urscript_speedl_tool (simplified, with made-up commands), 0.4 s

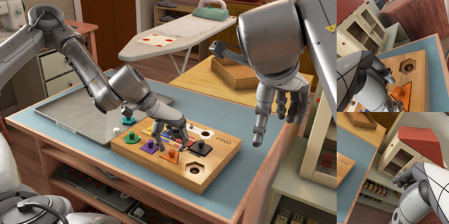R 203 320 500, 0 100 0, 71 0 70, 104, tips 9 -10 133, 25 112 135, 7 113 135, -11 113 131. L 14 535 717, 5 100 0, -100 5 4, 23, tips 14 -24 134, 17 -78 135, 7 -47 80, -11 -44 71. Camera 611, 0 50 87, 100 -1 0

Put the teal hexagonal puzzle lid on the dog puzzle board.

right: speedl(in_tool([0.000, -0.001, 0.000, 0.00, 0.00, 0.00]), a=5)
right: rq_move(0)
right: set_thumb([0.000, 0.000, 0.000])
right: set_index([0.000, 0.000, 0.000])
right: set_middle([0.000, 0.000, 0.000])
right: set_ring([0.000, 0.000, 0.000])
left: speedl(in_tool([-0.139, 0.092, -0.068, 0.00, -0.01, -0.18]), a=5)
left: rq_move(200)
left: set_thumb([0.000, 0.000, 0.000])
left: set_index([0.000, 0.000, 0.000])
left: set_middle([0.000, 0.000, 0.000])
left: set_ring([0.000, 0.000, 0.000])
